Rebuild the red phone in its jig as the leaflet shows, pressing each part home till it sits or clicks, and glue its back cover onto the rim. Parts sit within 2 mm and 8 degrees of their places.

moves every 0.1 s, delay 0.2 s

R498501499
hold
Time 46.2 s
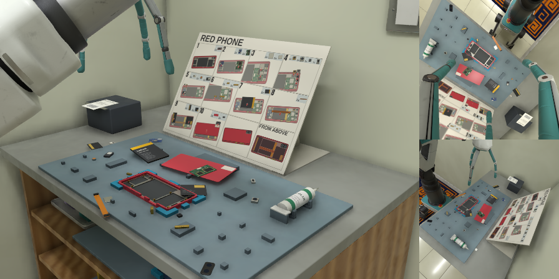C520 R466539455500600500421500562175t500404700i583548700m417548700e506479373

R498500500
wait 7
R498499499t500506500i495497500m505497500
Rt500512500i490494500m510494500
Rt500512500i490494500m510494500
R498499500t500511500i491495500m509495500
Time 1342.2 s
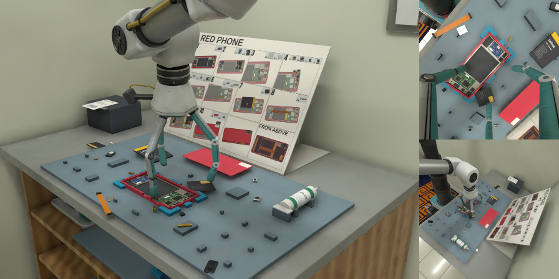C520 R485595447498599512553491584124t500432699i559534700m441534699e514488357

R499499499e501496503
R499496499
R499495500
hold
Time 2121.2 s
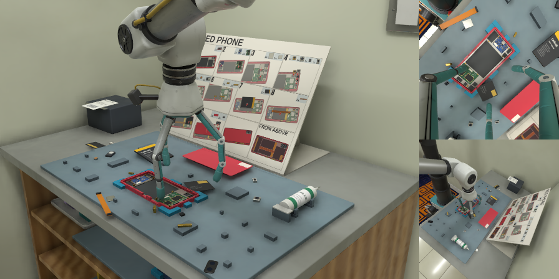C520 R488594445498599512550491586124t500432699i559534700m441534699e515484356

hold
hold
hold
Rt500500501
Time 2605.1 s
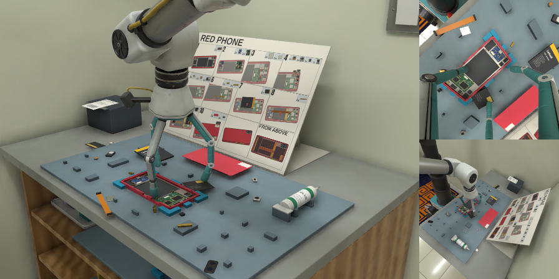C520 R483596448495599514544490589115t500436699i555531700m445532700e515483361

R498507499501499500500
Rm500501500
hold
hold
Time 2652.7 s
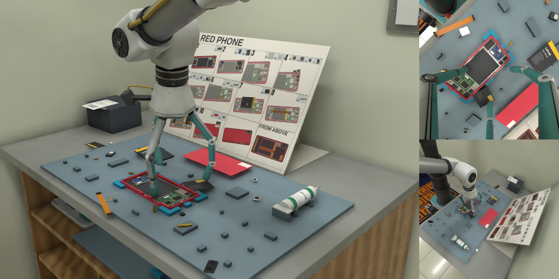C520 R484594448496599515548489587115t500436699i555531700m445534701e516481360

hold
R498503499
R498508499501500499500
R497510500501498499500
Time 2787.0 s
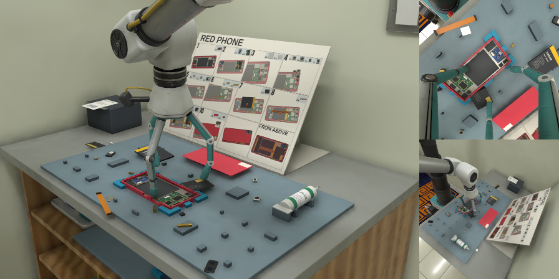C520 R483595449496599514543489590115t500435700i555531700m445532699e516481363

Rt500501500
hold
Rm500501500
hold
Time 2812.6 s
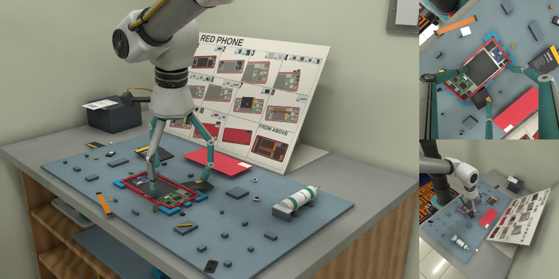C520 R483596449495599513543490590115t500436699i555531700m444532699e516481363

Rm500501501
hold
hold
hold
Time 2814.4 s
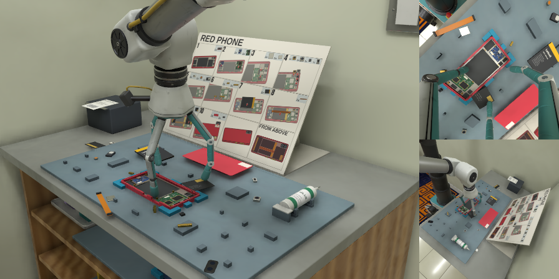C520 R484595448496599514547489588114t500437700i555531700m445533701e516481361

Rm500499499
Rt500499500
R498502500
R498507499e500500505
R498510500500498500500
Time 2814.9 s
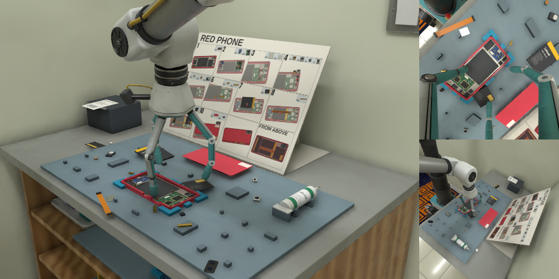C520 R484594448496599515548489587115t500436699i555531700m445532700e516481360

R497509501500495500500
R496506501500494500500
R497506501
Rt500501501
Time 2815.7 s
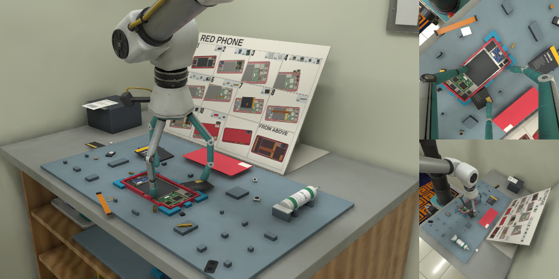C520 R483596449496599514543490590116t500435699i555531700m444532699e516480363

Rt500502501m501501501
hold
Rt500503500
Rt500503500
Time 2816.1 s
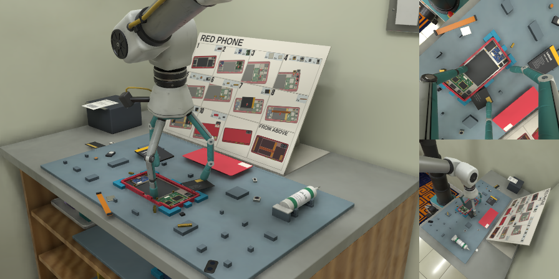C520 R483595449496599514543489590116t500435700i555531700m444531699e516480363

hold
hold
Rt500503501m500502502
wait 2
Rt500503500
hold
R499504498501501501500t500504500
R501499498501504501500
R501496498501505502500
R501496498t500501500m498501500
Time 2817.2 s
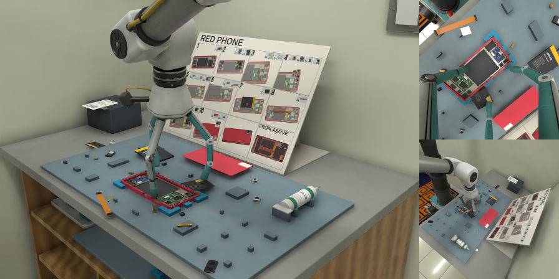C520 R483595448497599514543489589115t500436699i555531700m445532700e516480363

Rt500498500m499500499
R498499499500501500500t500497500m499499499
hold
hold
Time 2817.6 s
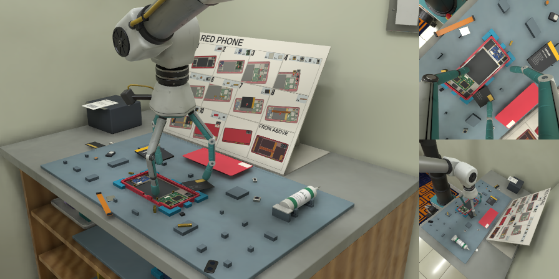C520 R484594448496599515548489587114t500438700i555531700m445534700e516480361

Rm500499500
R498501499
R498505499
R497509499501499499500
R497510500501497499500
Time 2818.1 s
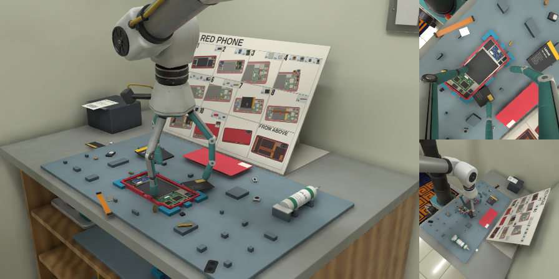C520 R484594448496599515548489587115t500436700i555531700m444532700e516480361

R496507501500494500500
R496507501
hold
hold
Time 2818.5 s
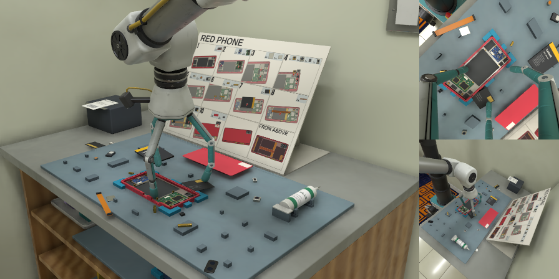C520 R483595448496599515545489588115t500436699i555531700m444532700e516481362

Rm502502500
Rm502502501
Rm503502501
hold
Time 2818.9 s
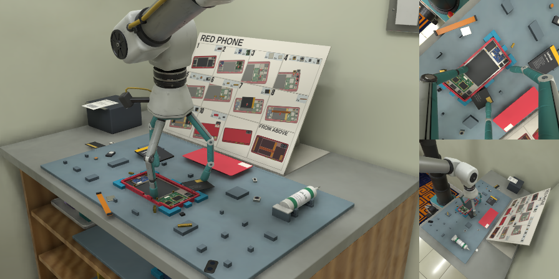C520 R483596448496599514543489589115t500436699i555531700m443531699e516481363

hold
hold
Rt500499501m502500500
hold
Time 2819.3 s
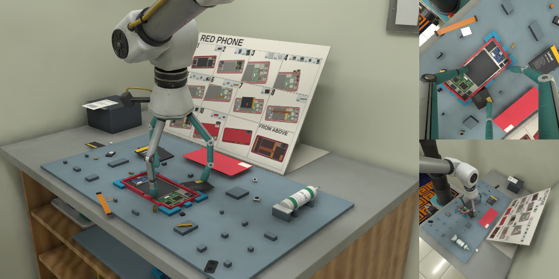C520 R483596448495599513543490590115t500437699i555531700m444533700e516480363

hold
hold
Rm500499500
hold
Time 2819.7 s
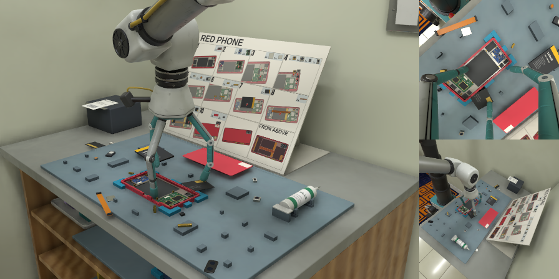C520 R483596449495599513543491590115t500436700i555531700m445533700e516480363

hold
Rm499499501
R499505498
R500501497501503501500m499499501
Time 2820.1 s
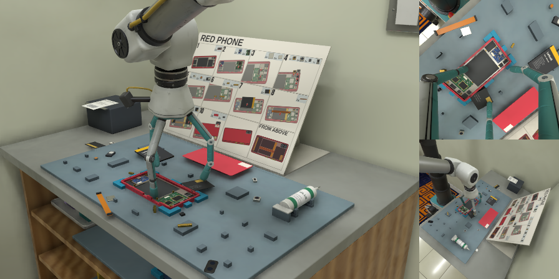C520 R483595449496599513543490590115t500436700i555531700m445533699e516480363

R501496496501506501500
R501496497t500500499m498498501
R500496498t500500499
hold
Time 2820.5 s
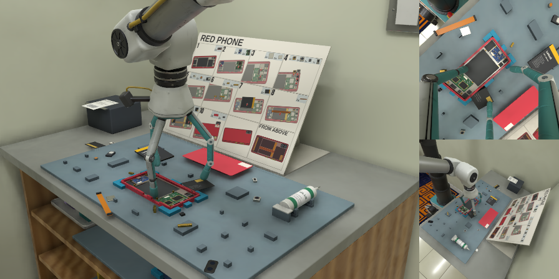C520 R483595448496599514545489588115t500436700i555531700m446533700e516480362

Rm501501499
hold
hold
R498505499500500499500
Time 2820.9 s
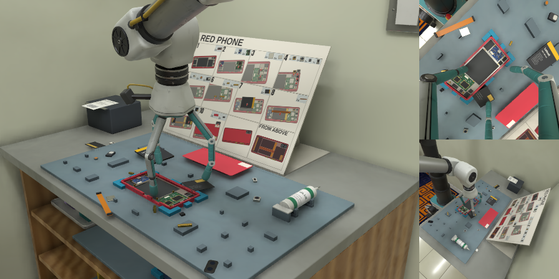C520 R484594448496599515548489587115t500436699i555531700m445531700e516480361

R498509499
R496511500500497499500
R496508501500494500500e499500508
Re500498507
hold
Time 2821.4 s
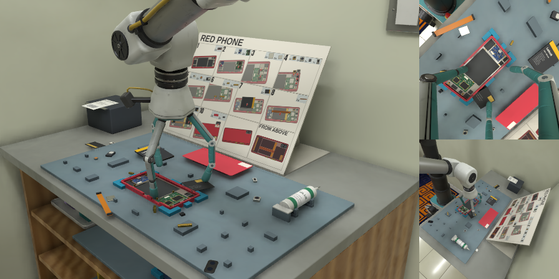C520 R484595448497599515547489587115t500435699i555531700m444532699e516481361

Rt500500501
Rt500501501
Rm500500501
Rt500501501
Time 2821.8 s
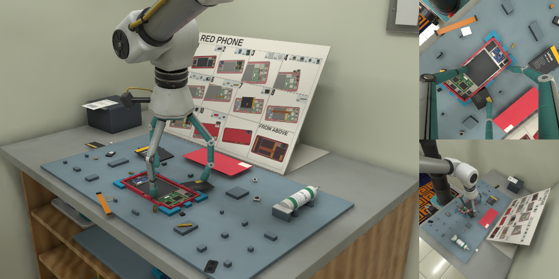C520 R483596448495599513543490590116t500435699i555531700m444532699e516480363

hold
hold
Rt500502501
hold
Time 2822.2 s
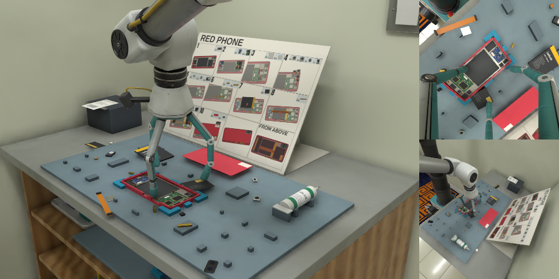C520 R483595449496599514543489590116t500435700i555531700m444532699e516480363

hold
Rm500500501
Rt500503500
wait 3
Rm500500502
R499506499t500503500
R500501498501503501500
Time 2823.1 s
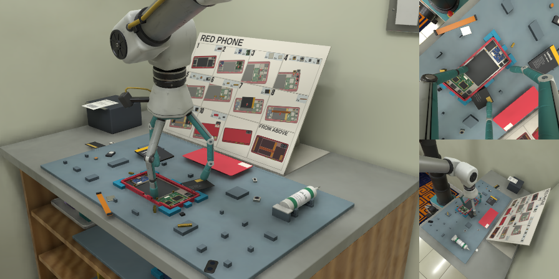C520 R483595448497599514543489589115t500436700i555531700m445532699e516480363

R501497497501505502500
R501496497501505502500m499500500
Rt500500501
R498498499t500498500m498499499
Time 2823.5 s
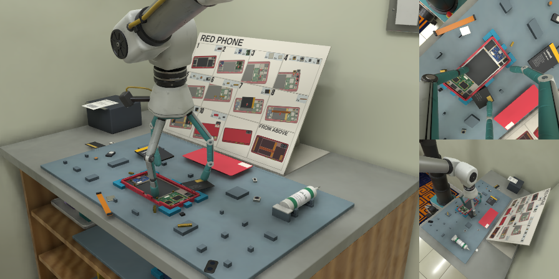C520 R484595448497599514546489588113t500438700i555531700m446533701e516480362

Rm500500499
hold
hold
R498505499500500499500
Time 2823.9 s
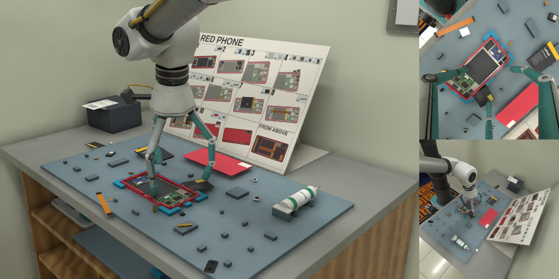C520 R484594448496599515548489587115t500436700i555531700m445532700e516480361

R498509499
R497511500500497499500
R496508502500494500500
hold
hold
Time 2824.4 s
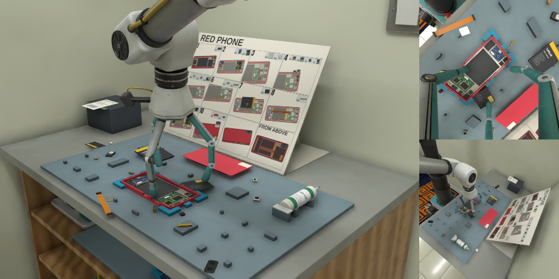C520 R484595448496599515547489588115t500436699i555531700m444532699e516481361

hold
hold
hold
hold
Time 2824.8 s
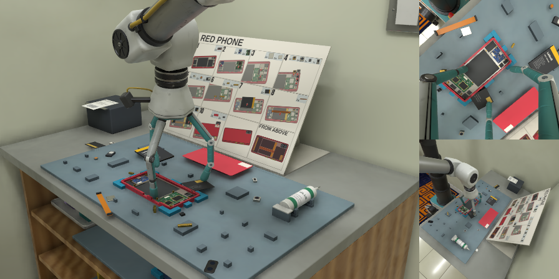C520 R483596448495599514543490590116t500435699i555531700m444532699e516480363

hold
hold
hold
Rt500502501
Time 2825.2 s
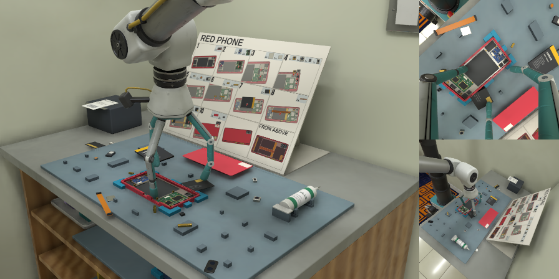C520 R483595449496599514543489589116t500435699i555531700m444532699e516480363

Rm501501502
hold
hold
Rt500502500
Rt500503500
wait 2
R499506499t500503501m500500501
R500501498501502501500
R501497497501505501500
R501496497501505501500
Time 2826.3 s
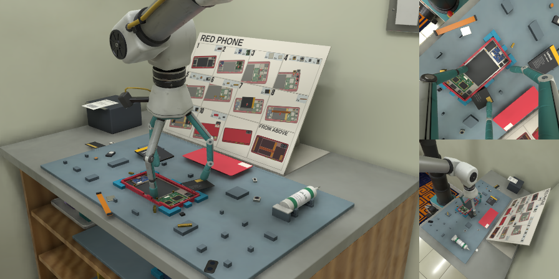C520 R483595448497599514543489589115t500435699i555531700m445532700e516480363

R500496498
Rt500498499m500500499
Rm500500499
hold
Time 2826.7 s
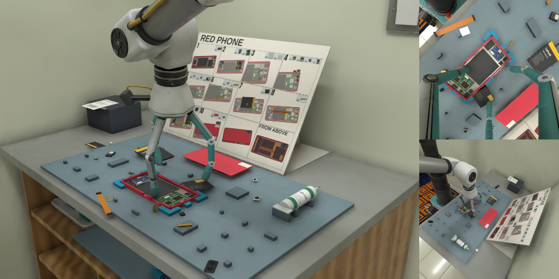C520 R484594448497599515548489587114t500438700i555531700m445532700e516480361

hold
R498505499
R498509499
R497511500500497500500
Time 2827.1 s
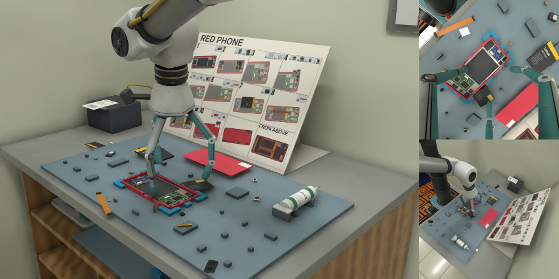C520 R484594448496599515548488587115t500436699i555531700m445532700e516480361

R496508501500494500500
hold
Rt500500501
hold
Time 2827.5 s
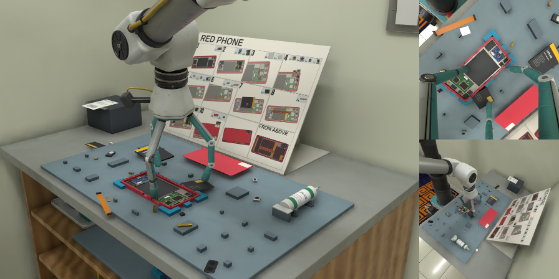C520 R483596448496599514545489589115t500436699i555531700m444532699e516481362

hold
R498506499
hold
hold
